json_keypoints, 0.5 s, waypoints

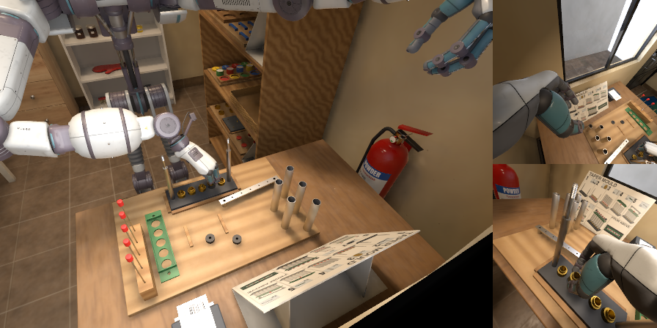R 511 157 77, -8 20 -98, 92 38 1, 10, tips 22 36 153, 24 77 155, 9 55 79. L 808 542 597, -26 -47 -85, -96 20 18, 42, tips 22 -27 153, 30 -89 155, 6 -89 154. Base. Camera 1145 -17 807, -63 32 -71, 41 91 4
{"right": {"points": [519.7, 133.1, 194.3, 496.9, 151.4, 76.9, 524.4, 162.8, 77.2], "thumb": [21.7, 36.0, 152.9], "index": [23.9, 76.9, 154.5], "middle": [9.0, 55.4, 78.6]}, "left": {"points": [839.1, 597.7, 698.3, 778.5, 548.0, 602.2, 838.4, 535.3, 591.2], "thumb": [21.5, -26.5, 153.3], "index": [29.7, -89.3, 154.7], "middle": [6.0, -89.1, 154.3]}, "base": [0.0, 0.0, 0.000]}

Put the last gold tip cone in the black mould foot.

{"right": {"points": [522.3, 134.5, 184.3, 503.9, 154.4, 67.0, 522.4, 162.1, 67.1], "thumb": [23.9, 49.1, 149.8], "index": [25.4, 64.6, 150.9], "middle": [9.0, 55.5, 78.5]}, "left": {"points": [839.3, 596.8, 697.7, 778.4, 547.5, 601.6, 838.4, 534.6, 590.4], "thumb": [21.7, -26.3, 153.3], "index": [29.7, -89.7, 154.9], "middle": [6.0, -90.6, 154.5]}}
